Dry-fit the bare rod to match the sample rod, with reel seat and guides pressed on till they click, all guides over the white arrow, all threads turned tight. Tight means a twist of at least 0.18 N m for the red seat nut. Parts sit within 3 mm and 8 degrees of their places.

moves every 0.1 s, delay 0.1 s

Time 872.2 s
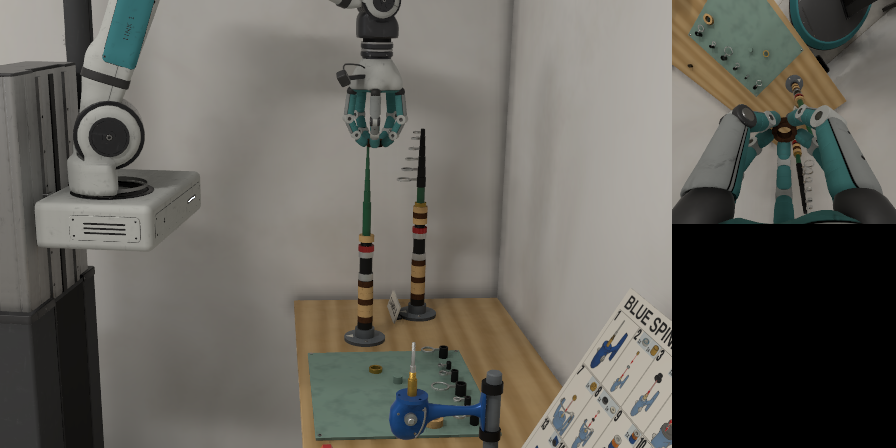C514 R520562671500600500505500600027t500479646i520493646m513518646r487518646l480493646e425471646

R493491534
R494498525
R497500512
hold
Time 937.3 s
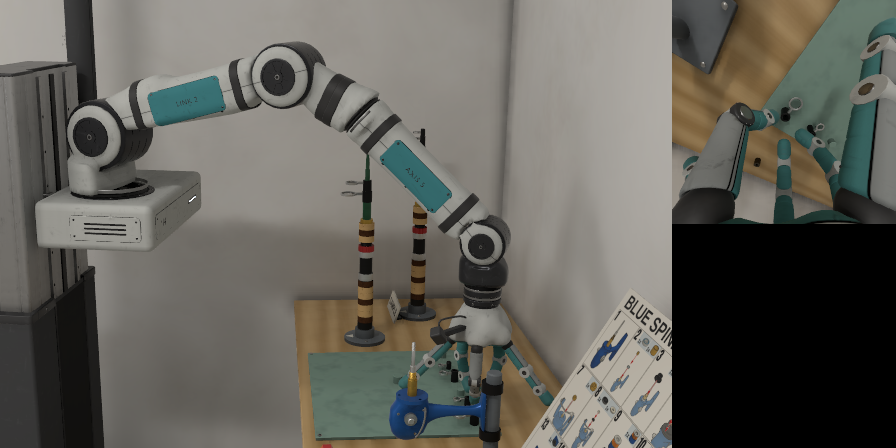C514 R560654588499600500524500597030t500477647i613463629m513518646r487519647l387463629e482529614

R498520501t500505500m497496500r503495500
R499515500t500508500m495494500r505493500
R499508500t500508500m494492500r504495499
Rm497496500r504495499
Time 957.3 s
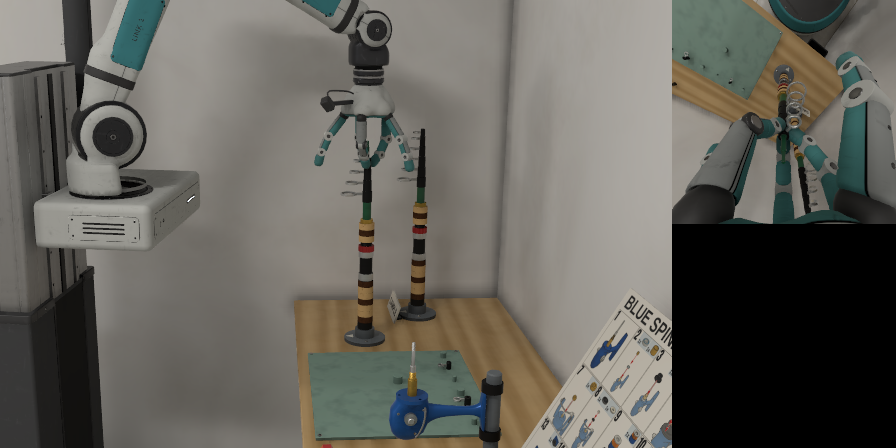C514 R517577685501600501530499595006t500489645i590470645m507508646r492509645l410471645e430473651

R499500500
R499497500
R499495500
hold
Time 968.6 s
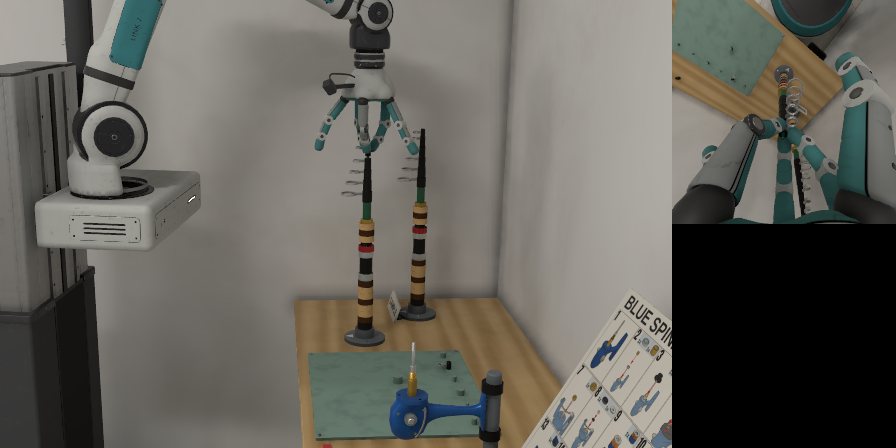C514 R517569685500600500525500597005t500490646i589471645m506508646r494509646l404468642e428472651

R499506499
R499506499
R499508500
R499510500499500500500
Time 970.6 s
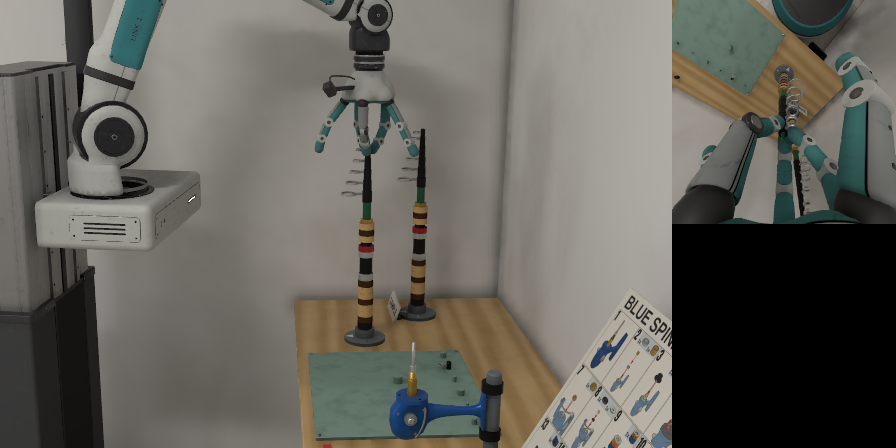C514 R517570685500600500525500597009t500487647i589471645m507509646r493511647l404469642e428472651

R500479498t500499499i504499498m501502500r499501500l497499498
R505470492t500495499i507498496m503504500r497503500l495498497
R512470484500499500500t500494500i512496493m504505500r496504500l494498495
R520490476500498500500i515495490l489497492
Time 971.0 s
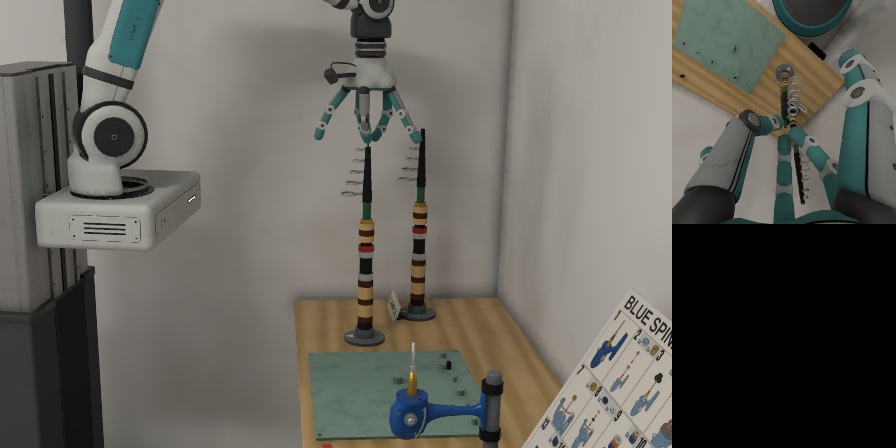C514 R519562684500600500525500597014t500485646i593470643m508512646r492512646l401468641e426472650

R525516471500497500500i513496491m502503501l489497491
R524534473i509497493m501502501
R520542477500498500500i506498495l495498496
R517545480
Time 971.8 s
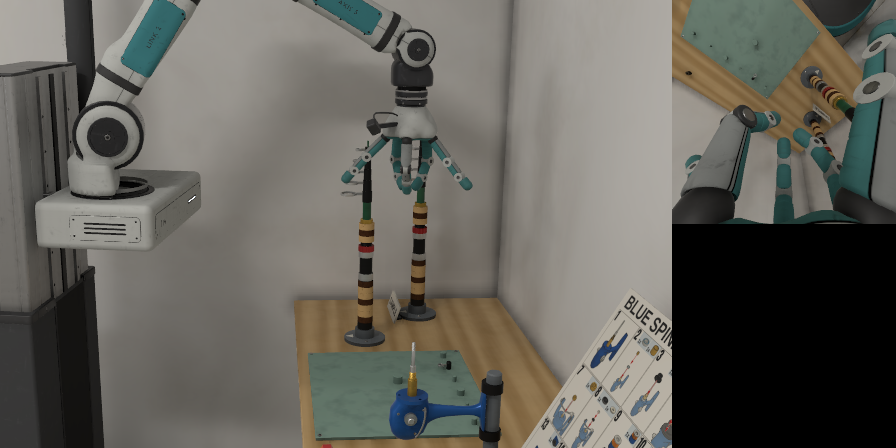C514 R537587664499600500519500598024t500480647i612464630m512516647r488516646l389464631e446480648

R517545480500498499500
R517545480
R517545480500499499500
R517545480500498499500
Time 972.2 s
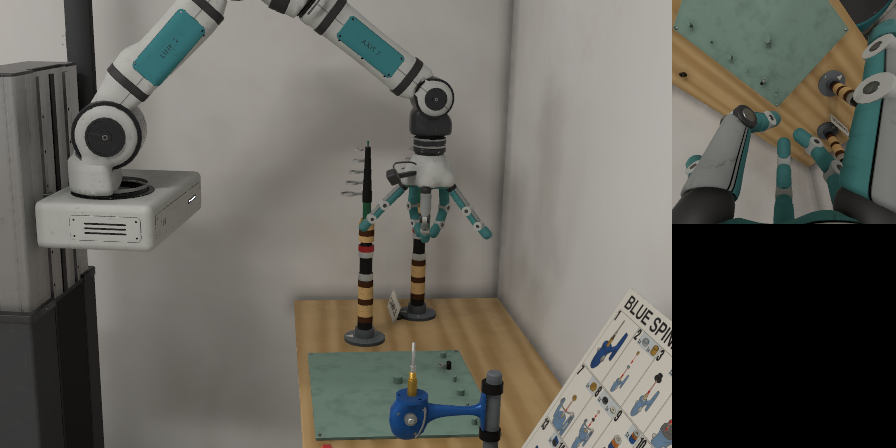C514 R545607655499600500516500599024t500480647i612464630m512516647r488516646l389464631e460490646

R517545480
R515546482500499499500
R513547484
R509548489499499499500
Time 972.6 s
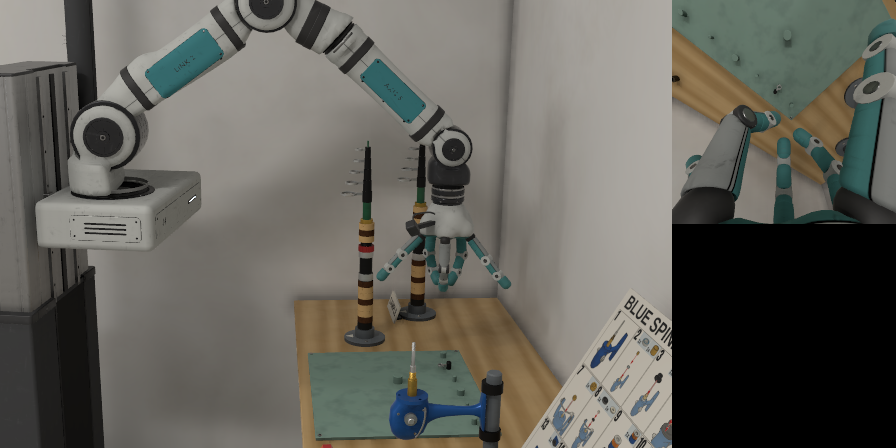C514 R553628647500600501514499599024t500480647i612464630m512516647r488516646l389464631e473503643

R504547493
R500538497
R499526499
R499512499
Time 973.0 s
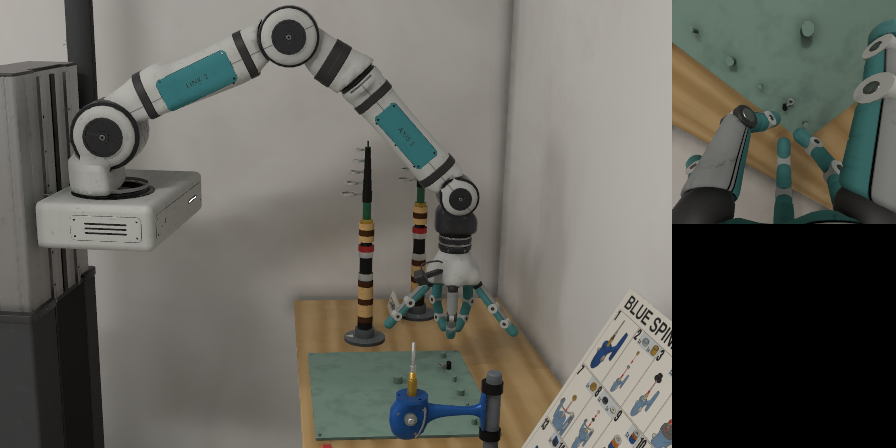C514 R556649643500600500513500599024t500480647i612464630m512516647r488516646l389464631e481516642

R499503499
hold
hold
R499505501501504500500
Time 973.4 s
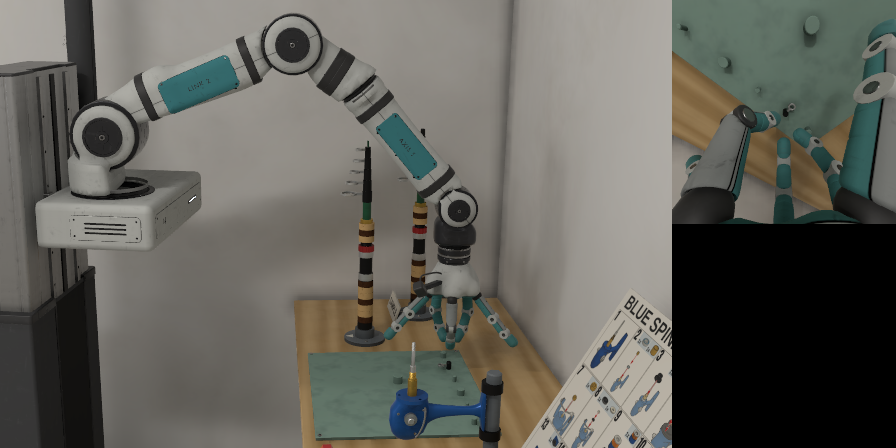C514 R556652643500600500513500599024t500480647i612464630m512516647r488516646l389464631e482518642

R498513502501508500500
R498519501500508500500
R498521501500506500500t500502500m499499500r501499500
R499519500t500505500m497496500r503497500
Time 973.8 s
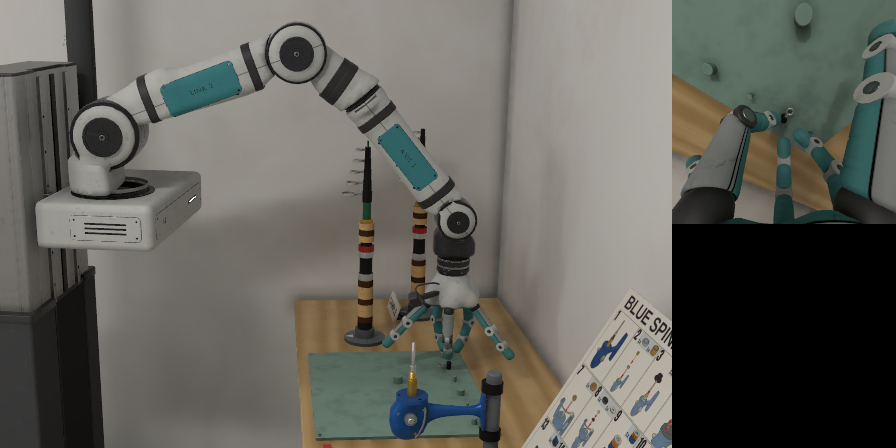C514 R556659644500600500523500597024t500480647i612464630m512516647r488516646l389464631e484522643

R500515499t500505500
R499509499t500505500m497496500r503496500
Rt500505500m497495500r503496500
Rt500505500m497496500r503496500
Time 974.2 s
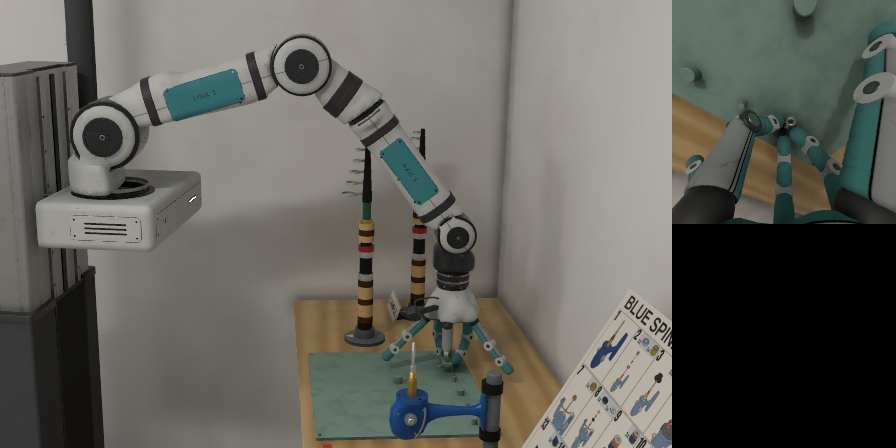C514 R556665644500600500525500597013t500486647i612464630m509512647r491513647l389464631e486527643

R498499499t500505500m497496500r503496500
R498493499t500500499m497495500r503496500
R499486500t500499499m497496500r503495499
R499480500t500505498m498497498r502498498l499499499
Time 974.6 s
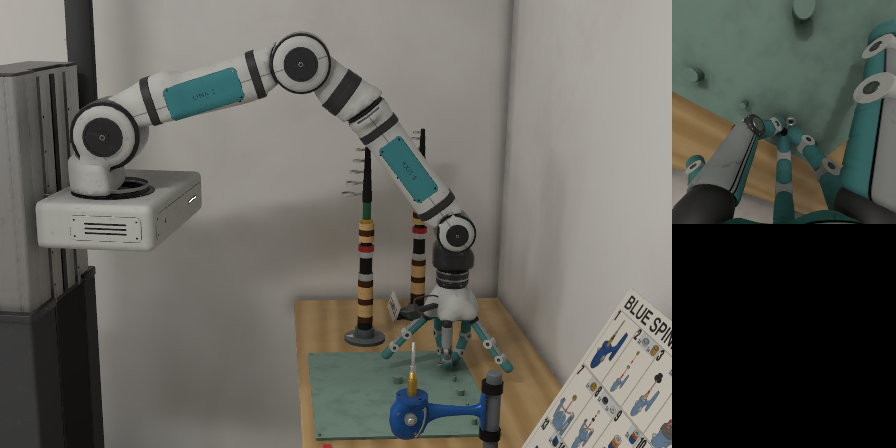C514 R556663644500600500525500597006t500488647i612464630m506508648r493509648l389464631e486526643

R499476499t500508497i495502504m498497497r502498498l501500501
R498467500i494502505l504501503
R497458502i494502505r502497498l505502504
R494452505t500505498i494502505m497496497l504502504
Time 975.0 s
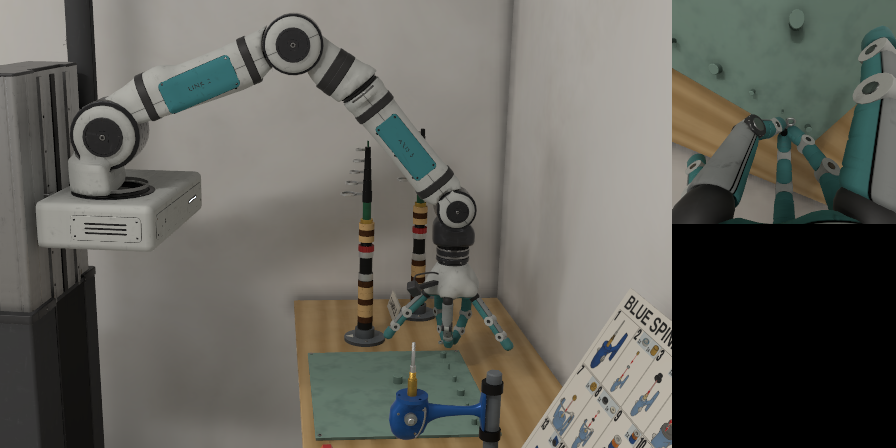C514 R555650645500600500525500597005t500490647i608465633m507509647r494509647l392465633e482518643

R491450507i494502505l506502505
R489450510i494502504l506502504
R487452512t500505497r502496497l503501502
R485453514
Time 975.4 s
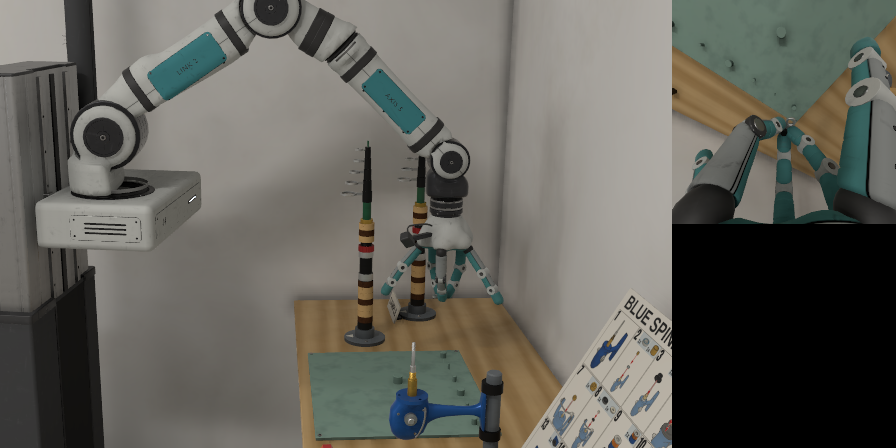C514 R552629649501600500525500597005t500490647i601467639m506508647r493509647l399467639e473503644

R483453515i498501501l503501502
R483453516
R483453516
R483454516
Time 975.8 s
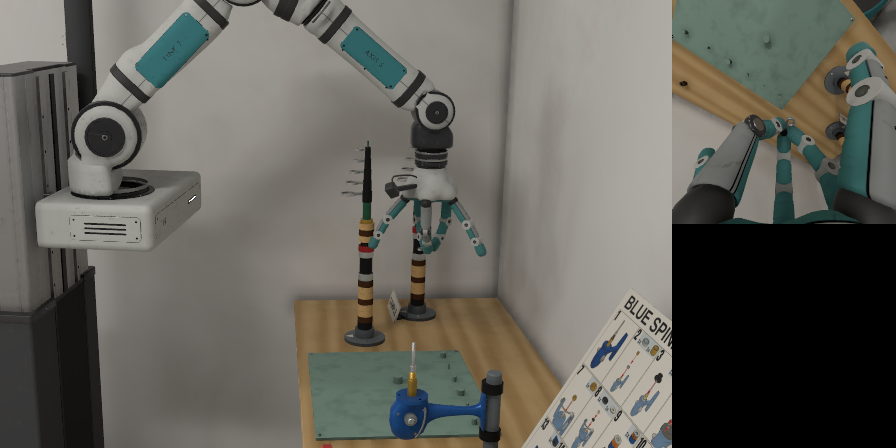C514 R545608656501600500525500597005t500490647i598468640m506508647r493509646l401468640e461490647

R483454516
R483453516
R483453516
R483454516500501501500
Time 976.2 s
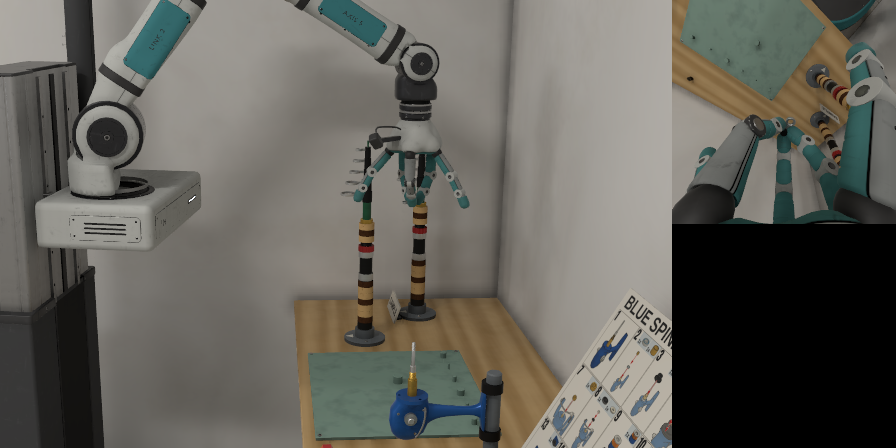C514 R537588664501600500525500597005t500490647i598469640m506508647r493509646l402468640e448481648

R483454517
R482455518
R479459520
R474469525
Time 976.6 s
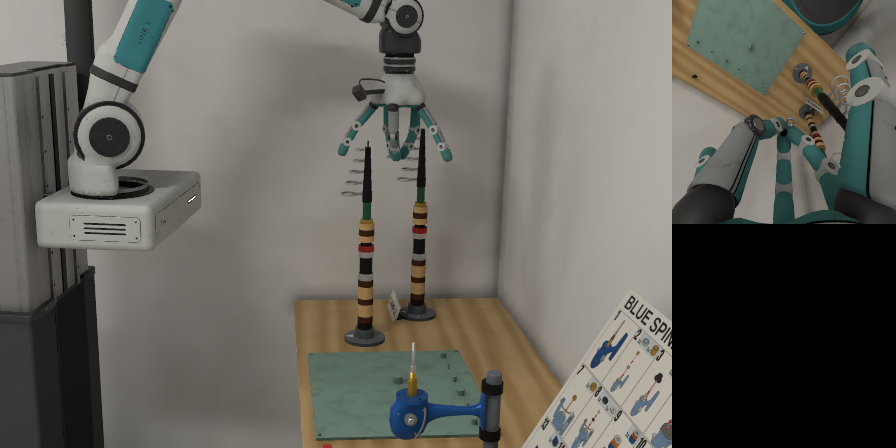C514 R530568672500600500525500597005t500490647i598469640m506508647r493509646l402468640e436475649

R472480528
R475491524
R481497517
R490499509
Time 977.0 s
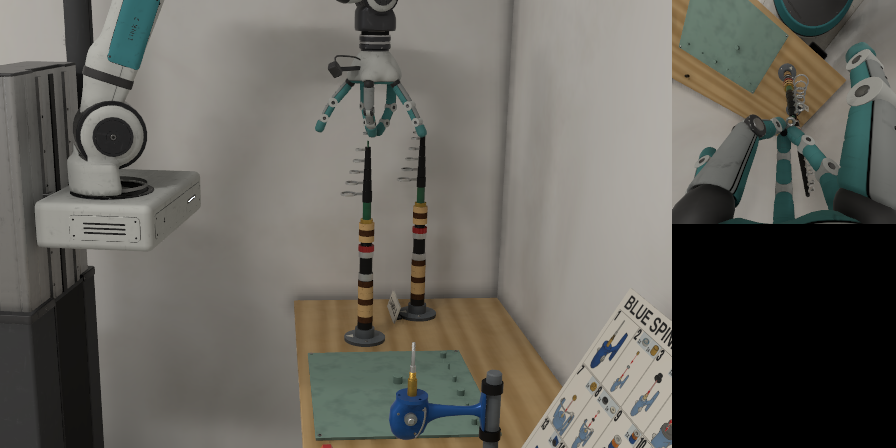C514 R519561683500600500525500597005t500490647i598469640m506508647r493509646l402468640e427472649

hold
R499500499
hold
hold
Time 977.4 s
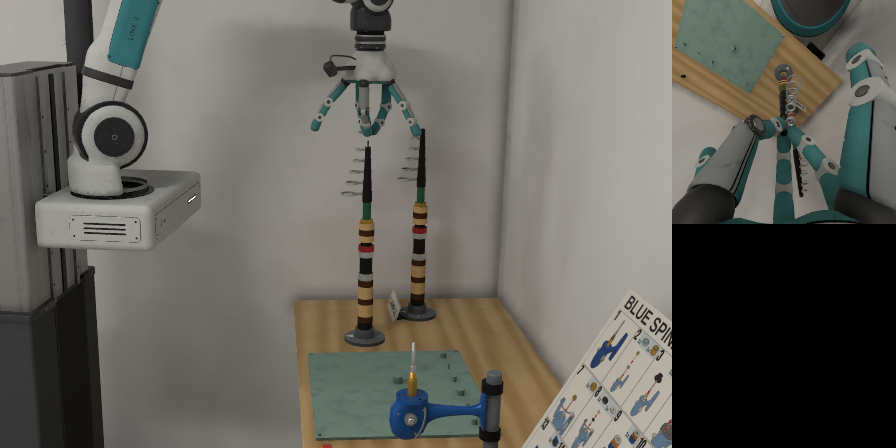C514 R518561685500600500525500597005t500490647i598469640m506508647r493509646l402468640e425472650

R499503499500501500500r502497498l501500500
R498507499500502500500
R498507499
R499503499
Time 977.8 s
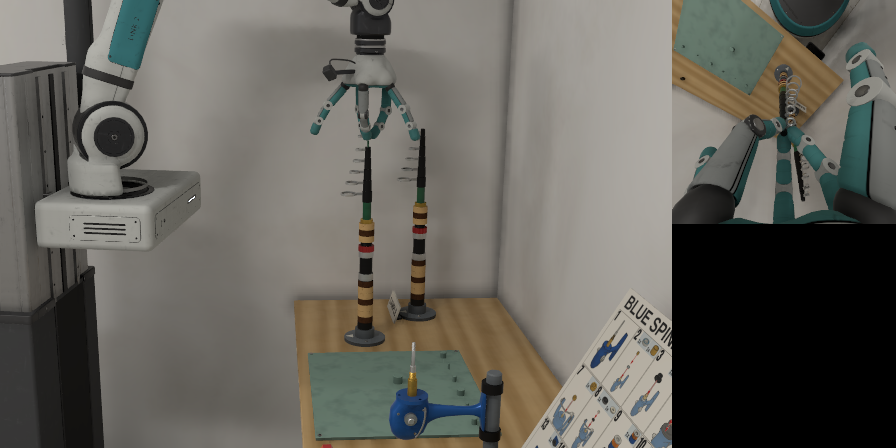C514 R517563685499600500527500596005t500490647i598469640m506508647r493509646l403468641e426472650

R499501499
R499502499
R499502499
R499501499
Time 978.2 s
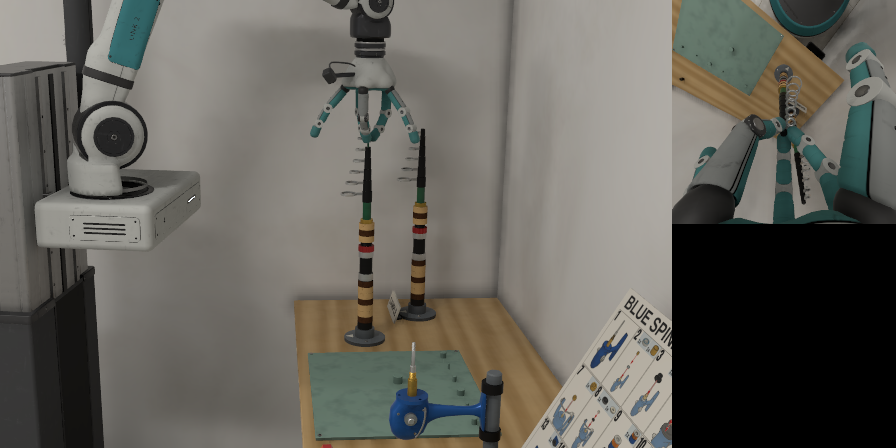C514 R517564685500600500527500596005t500490647i598469640m506508647r493509646l403468641e426472650

hold
hold
R499500499
R499501499500501499500
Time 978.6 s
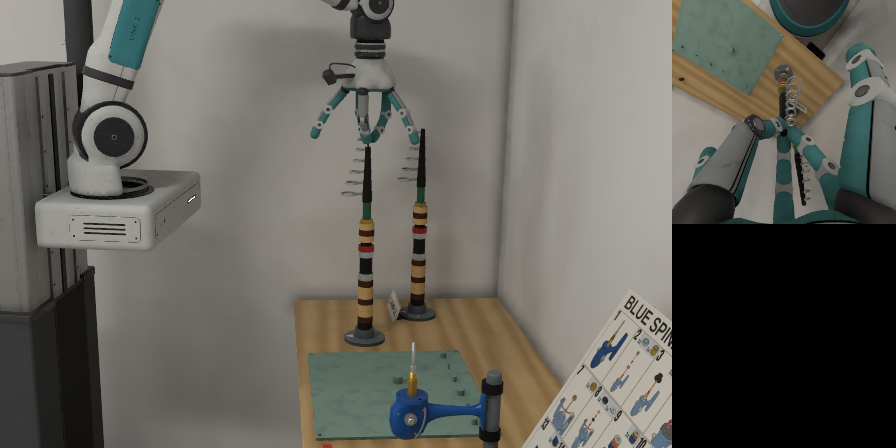C514 R518564685500600500527500596005t500490647i598469640m506508647r493509646l403468641e426472650

R499502499
R499501499
hold
hold
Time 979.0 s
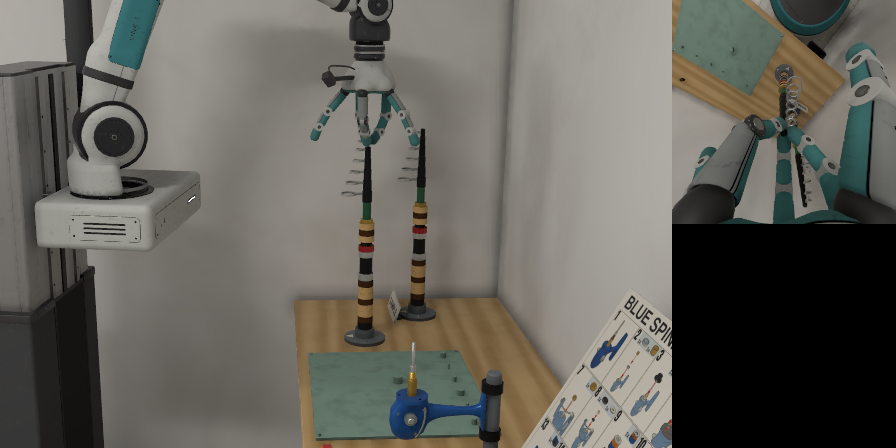C514 R518565685500600500528500596005t500490647i598469640m506508647r493509646l403468641e426472650

R499500499t500507496i500499500m496494496r503496498l499500500
Rt500515491i501499500m492488491r507490493
R499500499t500523484i499500501m487482485r512484488l501500501
R499500499t500525482i495502503m486481484r513483486l504501502
R499502499l504501502
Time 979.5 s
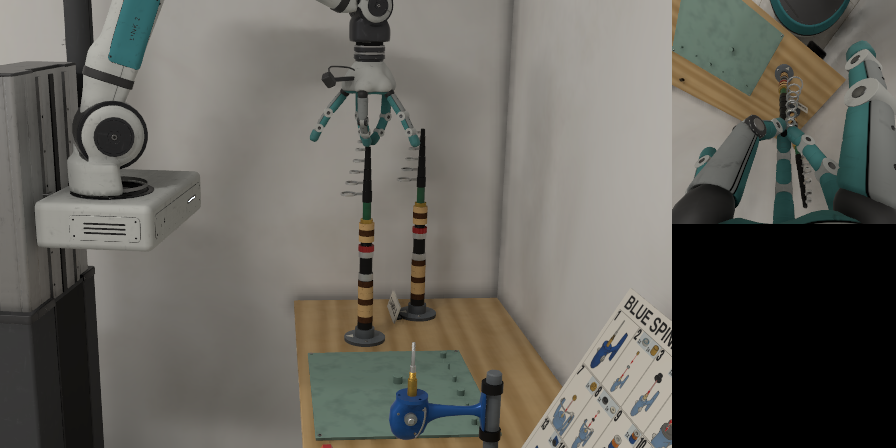C514 R518566685500600500528500596003t500491646i598468640m506507646r494508646l402468641e426472650

R499504499i495502503l504502502
R499505499t500523483i495502502m486482484l505502502
R499508499i496501502l505502502
R499509499
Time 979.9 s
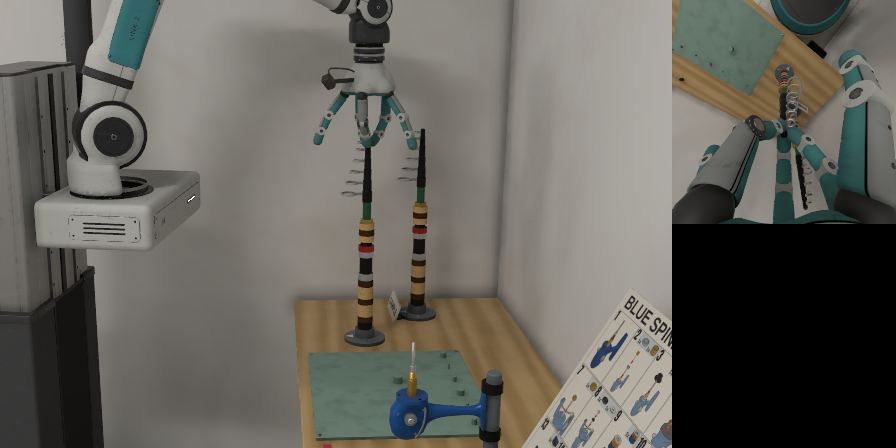C514 R518566685501600500528500596003t500491646i591471644m506507646r494508646l408470644e427472650

R499510499
hold
Rt500524483i499500500r513483486l501500501
R500504500
R500500500
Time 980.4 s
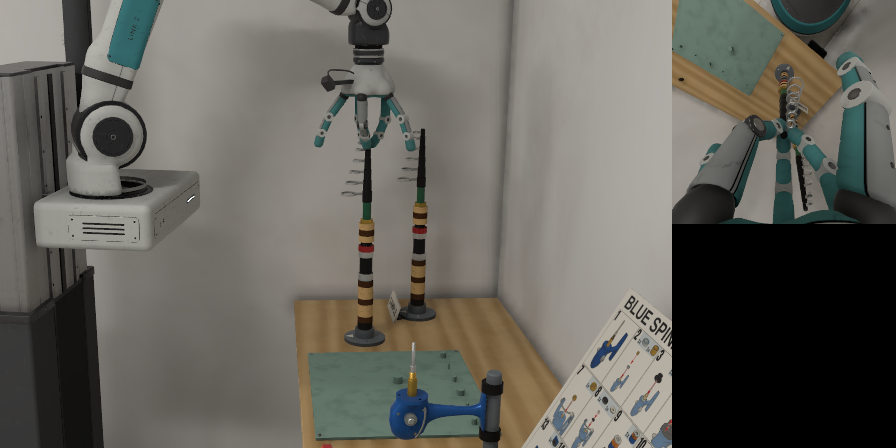C514 R517567685501600500528500596002t500491646i590471645m506507646r494508646l410471644e427472650

R500498499
R500496499
hold
hold
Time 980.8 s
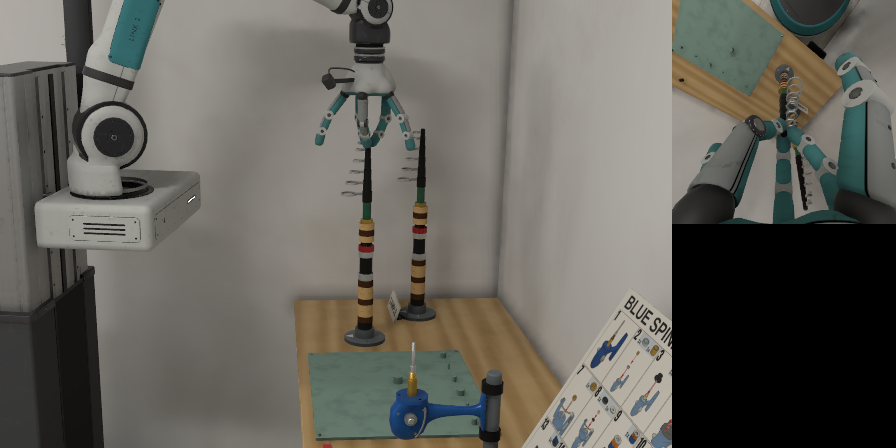C514 R518566685500600500528500596003t500491646i589471645m506507646r494508646l411471645e427472650

Rt500519487m489487489r510487490
R499498500t500507496m496495497r504495497
Rt500499500m501500500r499500500
R499499499
Rt500500499m500501499r500501499
R499497499t500500499m500501499r500501499
R499488499t500498499m501502499r498503499
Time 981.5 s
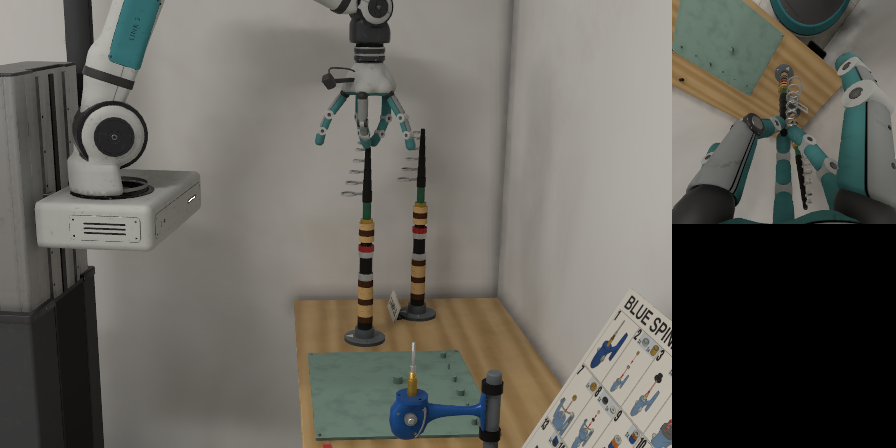C514 R518566685500600500528500596007t500488647i589471645m508509646r493509646l411471645e427472650

R496479498i502500499r499501500l498499499
R482474493t500495499i506498497m502504500r497504500l494498497
R467475487t500493501i514496492m504507501r496506501l487496492
R456480483t500490501i516495490m506509501r494509501l487496492
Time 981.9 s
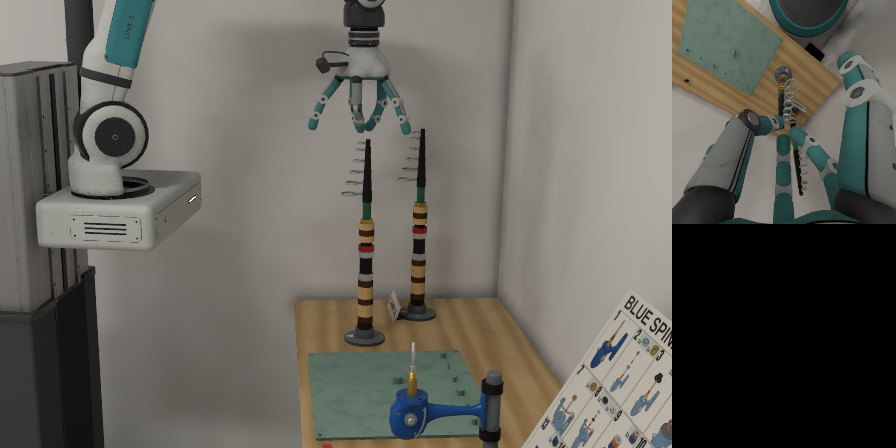C514 R513557683501600500528500596014t500484646i593470643m509511646r491512645l407470643e422471648

R452486481t500489501i515495490m507510501r493510501l487496491
R451489481t500489500i510497492m507510501r493510501l490497493
R454490482t500489500i506498495m507510500r493510500l492497494
R462492485t500489500m507510500r493510500l494498495
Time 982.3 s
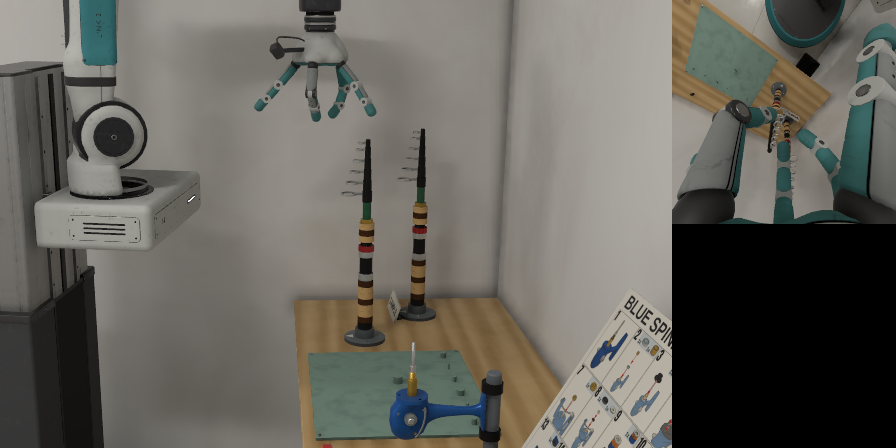C514 R492551675501600500528499596041t500471647i610464632m517522647r483523647l392465633e401468640

R473495489i504499496r496507500
R486497493
hold
Ri502499498l499500499
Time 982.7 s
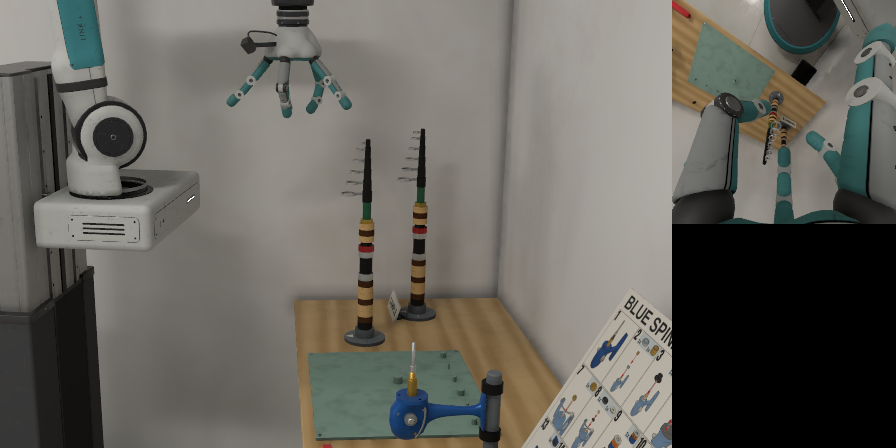C514 R482549672501600500528500596060t500462647i610464632m523530647r478531647l388464630e388470635

hold
hold
Ri503499497
hold
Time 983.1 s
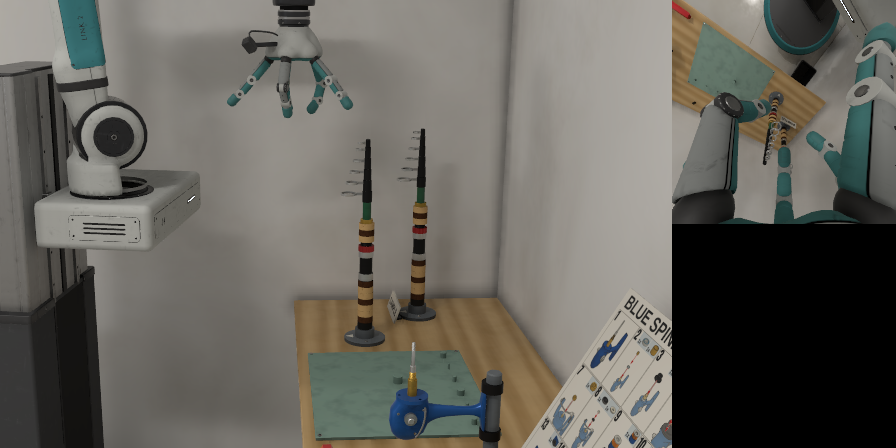C514 R482549672500600500528500596060t500462647i610464631m523531647r478531647l387464629e388470636

hold
Ri503499497
hold
hold
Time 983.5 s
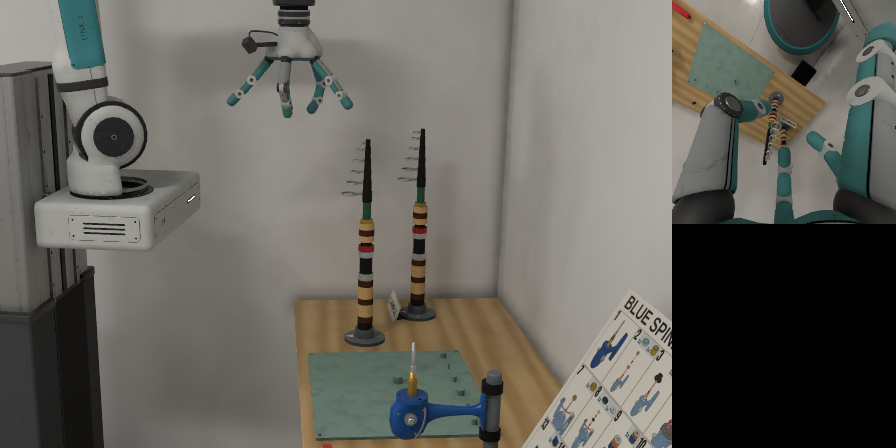C514 R482549672500600500528500596060t500462647i611464631m523531647r478531647l387464629e389470636

hold
hold
hold
hold
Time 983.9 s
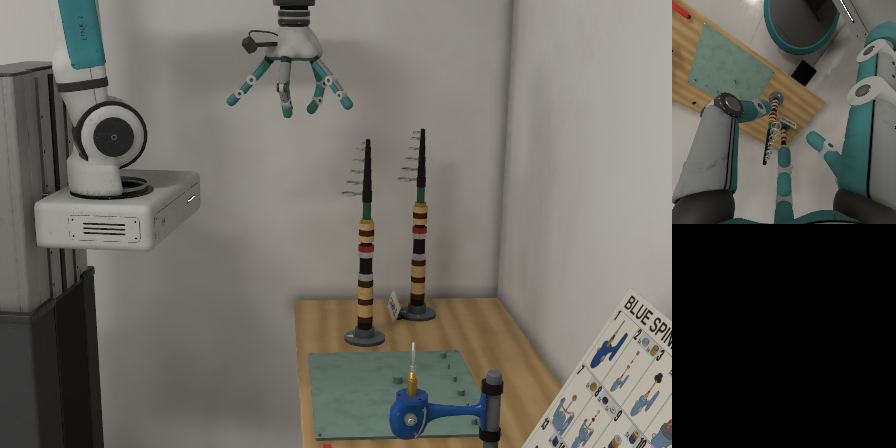C514 R482549672500600500528500596060t500462647i611464631m523531647r478531647l387464629e389470636

done
